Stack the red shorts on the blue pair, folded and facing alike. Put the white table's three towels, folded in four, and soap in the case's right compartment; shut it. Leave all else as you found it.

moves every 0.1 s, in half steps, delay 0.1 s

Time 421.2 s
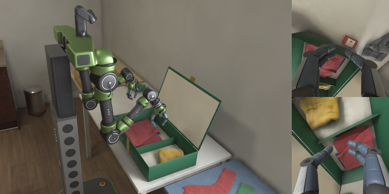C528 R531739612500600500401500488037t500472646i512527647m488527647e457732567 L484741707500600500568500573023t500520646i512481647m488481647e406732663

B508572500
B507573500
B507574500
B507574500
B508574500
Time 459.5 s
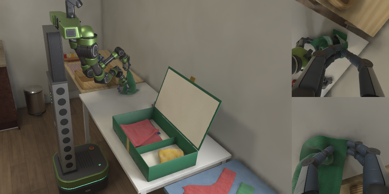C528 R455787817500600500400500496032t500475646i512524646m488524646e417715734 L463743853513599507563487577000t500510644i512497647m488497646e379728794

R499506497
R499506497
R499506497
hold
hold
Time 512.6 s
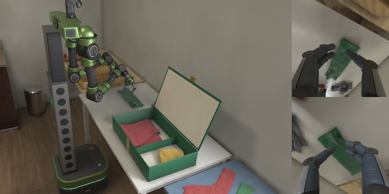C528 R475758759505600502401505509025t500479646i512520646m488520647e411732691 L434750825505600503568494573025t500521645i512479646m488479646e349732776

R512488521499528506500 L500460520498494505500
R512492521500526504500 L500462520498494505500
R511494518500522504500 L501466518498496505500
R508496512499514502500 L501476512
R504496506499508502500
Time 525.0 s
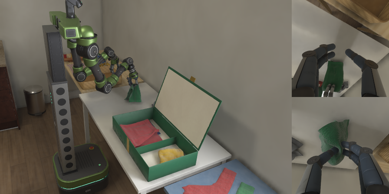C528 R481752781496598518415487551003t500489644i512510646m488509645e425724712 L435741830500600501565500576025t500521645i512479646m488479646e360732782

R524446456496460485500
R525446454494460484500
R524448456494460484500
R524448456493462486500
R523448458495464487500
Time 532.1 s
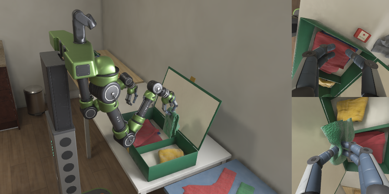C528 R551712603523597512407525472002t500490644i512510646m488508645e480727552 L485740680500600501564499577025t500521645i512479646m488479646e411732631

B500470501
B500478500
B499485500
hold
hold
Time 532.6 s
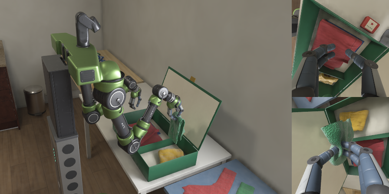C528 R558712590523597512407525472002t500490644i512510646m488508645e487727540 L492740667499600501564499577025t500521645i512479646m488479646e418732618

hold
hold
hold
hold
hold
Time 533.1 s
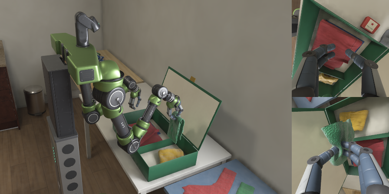C528 R557712591523597512408525472002t500490644i512510646m488508645e487727539 L491741668500600501563500577025t500521645i512479646m488479646e417732618

hold
hold
hold
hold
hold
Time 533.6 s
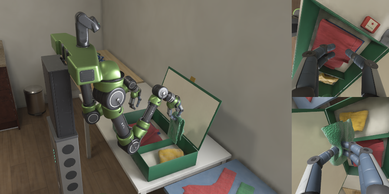C528 R558712591523597512407525472002t500490644i512510646m488508645e487727539 L491741667500600501564500577025t500521645i512479646m488479646e418732618

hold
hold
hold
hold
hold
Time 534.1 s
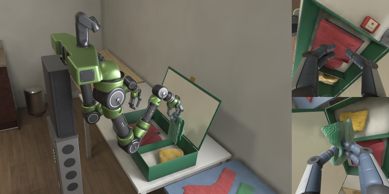C528 R558712591523597512407525472002t500490644i512510646m488508645e487727539 L491741667500600501564500577025t500521645i512479646m488479646e418732618

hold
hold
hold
R501510494
R503520488
R505530485499498502500
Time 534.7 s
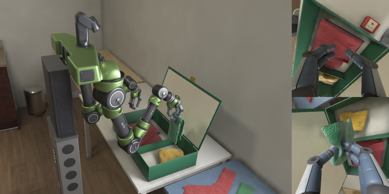C528 R558713591523597512408525472002t500490644i512510646m488508645e487727539 L491741667500600501564500577025t500521645i512479646m488479646e418732618

R507532486
R507532486497498501500
R508532488497498501500
R508532488
R508532488499500502500
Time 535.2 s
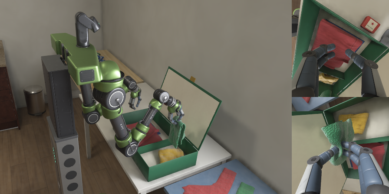C528 R559719588521597511407524471002t500490644i512510646m488508645e484729535 L491741667500600501564500577025t500521645i512479646m488479646e418732618

R508532488498500504500
R509530491
R507530494496498503500
R508530497
R512528503497496501500
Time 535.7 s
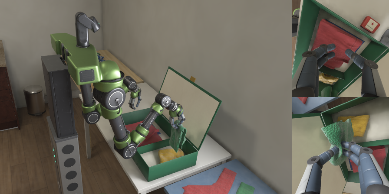C528 R561726586519598510407521470002t500490644i512510646m488508645e483729532 L491741667500600501564500577025t500521645i512479646m488479646e418732618

R517528506
R527526513499496502500
R534524516499496502500
R542524520496496503500
R543524521
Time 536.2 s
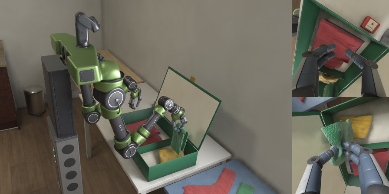C528 R566732588518598509407520468002t500490644i512510646m488508645e484729533 L491741667500600501564500577025t500521645i512479646m488479646e418732618

R540528519497496501500
R533532515499496502500
R523542511500496500500
R516548508500496500500
R505550503501496498500
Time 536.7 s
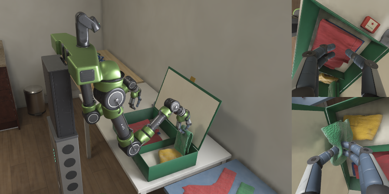C528 R574739592516598508408517466002t500490644i512510646m488508645e488727535 L491741667500600501564500577025t500521645i512479646m488479646e418732618

R496546498501496498500
R484544492499496497500
R475540488499496497500
R464536483500494496500
R458534478
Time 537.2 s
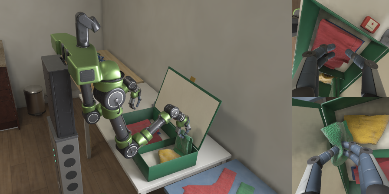C528 R573749592516598508409518464002t500490644i512510646m488508645e484729532 L491741667500600501564500577025t500521645i512479646m488479646e417732618

R452534475
R450534474501496498500
R449534476501496498500
R451532477501496498500
R453532478501496498500
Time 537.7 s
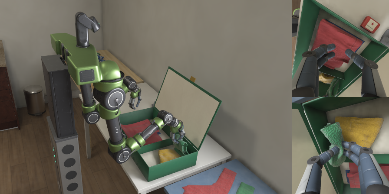C528 R565755588518598509410520462002t500490644i512510646m488508645e474732525 L491741667500600501564500577025t500521645i512479646m488479646e418732618

R457530479502496496500
R458530480
R463530480503498495500
R463528480
R465528481503500495500
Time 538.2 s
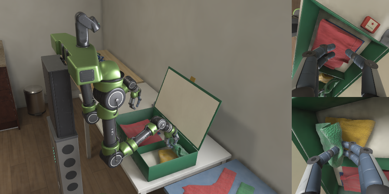C528 R555763583520598510411522460002t500490644i512510646m488508645e464733517 L491741667500600501564500577025t500521645i512479646m488479646e418732618

R466526484503500495500
R466526484501500494500
R467524485503500495500
R469524485503498495500
R473524487503498495500
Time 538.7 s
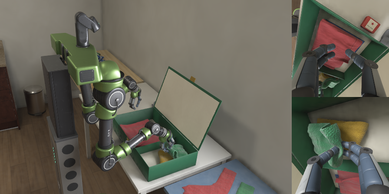C528 R548769579523597511412526461002t500490644i512510646m488508645e456732510 L491741667500600501564500577025t500521645i512479646m488479646e418732618

R475524488
R477524489502500496500
R478524490503500495500
R480526491503500493500
R480526491503498493500
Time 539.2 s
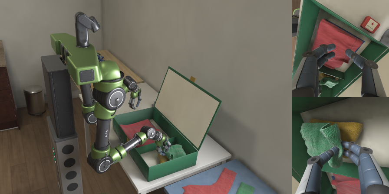C528 R544773577526596513413529461002t500490644i512510646m488508645e451731505 L491741667500600501564500577025t500521645i512479646m488479646e418732618

R482526491503498493500
R484526492
R489518495502500496500
hold
R496504498
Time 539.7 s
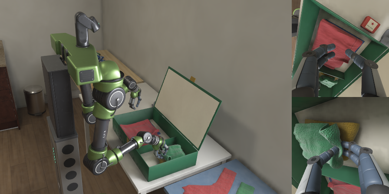C528 R541779576530594515414534461002t500490644i512509646m488508645e447730501 L491741667500600501564500577025t500521645i512479646m488479646e418732618

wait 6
R500500500
hold
hold
hold
hold
hold
R496496498t500525486i500480490m500482491
R496494498t500512493i500492495m500494496
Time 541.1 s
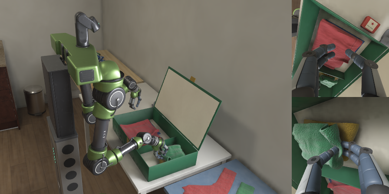C528 R541780576530594515414534461002t500490644i512509646m488508645e447730500 L491741667500600501564500577025t500521645i512479646m488479646e418732618

R495492497499500502500t500492500i500509500m500510501
R495492497t500483502i500517501m500518502
R495490497t500481502i500518501m500518502
R495490497497500501500t500484502m500514501
R495490497496502503500t500494500i500505500m500505500
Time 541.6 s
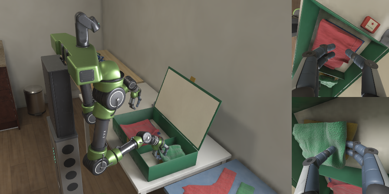C528 R540778575530594515414533461029t500476645i512523646m488523647e447729500 L491741667500600501564500577025t500521645i512479646m488479646e418732618

R495492497t500499500
R496494498t500502500i500499500
Rm500499500
hold
hold
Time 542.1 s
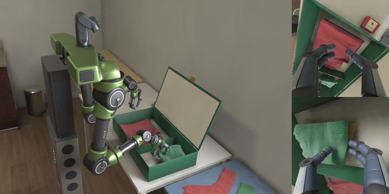C528 R539777575528595513413531462039t500471646i512528647m488528647e447730500 L491741667500600501564500577025t500521645i512479646m488479646e418732618

hold
R484490492500502504500
R472480484498502510500
R467466482498506514500
R474458481497508516500
R482446482496510518500
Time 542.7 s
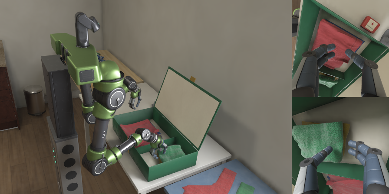C528 R535774573524596512411526463039t500471646i512527647m488527647e446729499 L491741667500600501564500577025t500521645i512479646m488479646e418732618

R493434483493512519500
R501422480492514521500
R506416478492516521500
R512416475494518517500
R518420471495520515500
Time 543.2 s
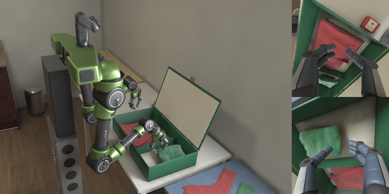C528 R534760569511599506405512471039t500472646i512527647m488527647e450731504 L491741667500600501564500577025t500521645i512479646m488479646e418732618

R526426468495518511500
R533432469495518511500
R537440469496516509500
R538446472497514507500
R538454472497512507500
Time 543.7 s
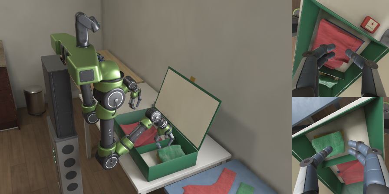C528 R540745563503600502401504483039t500472646i512527647m488527647e460732514 L491741667500600501564500577025t500521645i512479646m488479646e418732618

R534462474497510505500
R525474481498508504500
hold
hold
hold
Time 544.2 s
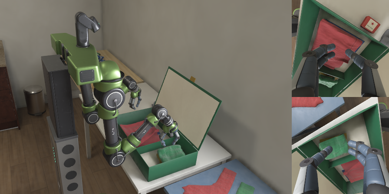C528 R546739559500600501401500489039t500472646i512527647m488527647e468732520 L491741667500600501564500577025t500521645i512479646m488479646e418732618

hold
B500502500
B501506500
B503513500
B505521500
B506530499
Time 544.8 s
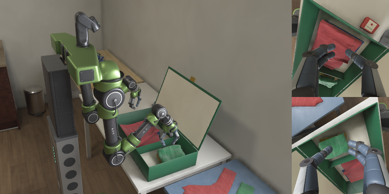C528 R546739561500600501401500489039t500472646i512527647m488527647e467732522 L491740669500600501564499577025t500521645i512479646m488479646e417732620

B507537499
B509543499
B510548500
B511553500
B512558499
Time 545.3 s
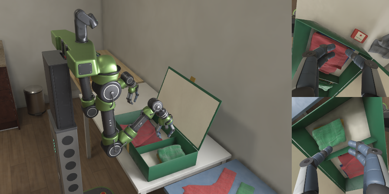C528 R540739578500600501401500489039t500472646i512527647m488527647e462732541 L486740686500600501564499577025t500521645i512479646m488479646e411732639

B513562499
B514566499
B514569499
B515572499
B515573499
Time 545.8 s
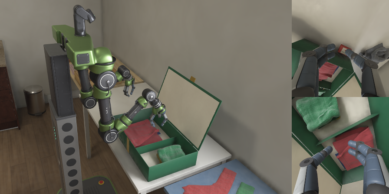C528 R530739612500600501401500490039t500472646i512527647m488527647e452732573 L476741720500600501564499577025t500521645i512479646m488479646e402732671

B515574499
B515573499
B515572499
B515570499
B514568499
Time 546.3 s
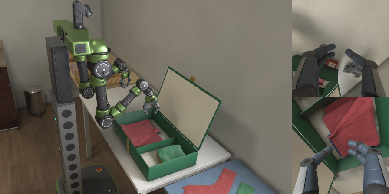C528 R519739649500600501401500490039t500472646i512527647m488527647e441732610 L465741758500600501564500577025t500521645i512479646m488479646e391732709

B513565499
B512561499
B512556499
B511550500
B509545500
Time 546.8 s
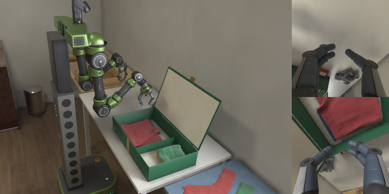C528 R510739681500600500400500490039t500472646i512527647m488527647e431732643 L456741790500600501564500576025t500521645i512479646m488479646e382732741

B508539499
B507532499
B505525500
B503518500
B502510500
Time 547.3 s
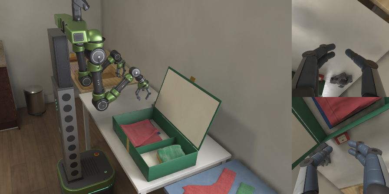C528 R504739700500600500400500490039t500472646i512527647m488527647e426732661 L451741809500600501565500576025t500521645i512479646m488479646e377732760

hold
hold
L517502486t500503500i500497500m500497500
L535506481500502500500t500505500i500496500m500496500
L548512476m500496500
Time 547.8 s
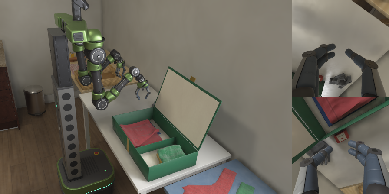C528 R504739702500600501400500490039t500472646i512527647m488527647e425732664 L451741811500600501565499576026t500522645i512479646m488479646e376732763

L555514472
L558516469500502500500
L562516465500504500500i500499500
L568518463
L572520458499504497500
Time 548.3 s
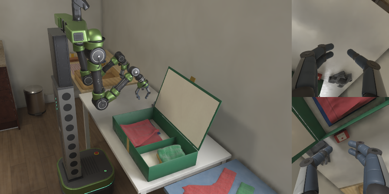C528 R504739702500600501400500490039t500472646i512527647m488527647e425732664 L463744805499600501566500575034t500526645i512475646m488475646e382732764

L575524455499504497500
L579526453
L582528450500504500500
L585530449500504500500
L584534446500504500500
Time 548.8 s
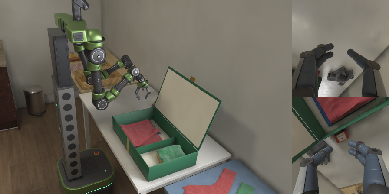C528 R504739702500600501400500490039t500472646i512527647m488527647e425732664 L479749796500600501568500574034t500526645i512475646m488475646e391730764

L585534444499504497500
L583536444
L583536444
L578538446
L575538447
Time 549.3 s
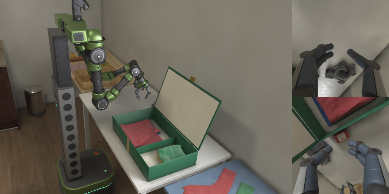C528 R504739702500600501400500490039t500472646i512527647m488527647e425732664 L495756786500600500569500572034t500526645i512475646m488475646e403727763

L570538448
L566538451
L561536453
L556534455
L550532459
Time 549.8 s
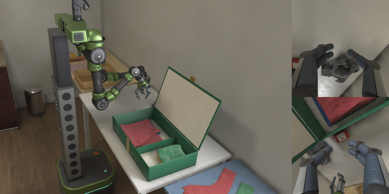C528 R504739702500600501400500490039t500472646i512527647m488527647e425732664 L512765774500600500569500572034t500526645i512475646m488475646e414722760

L546532462
L543530465
L539528467
L526518477
hold
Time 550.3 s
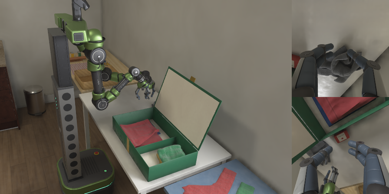C528 R504739702500600501400500490039t500472646i512527647m488527647e425732664 L522772766500600500569500572034t500526645i512475646m488475646e423716757

L502502496
hold
hold
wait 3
L497498503
hold
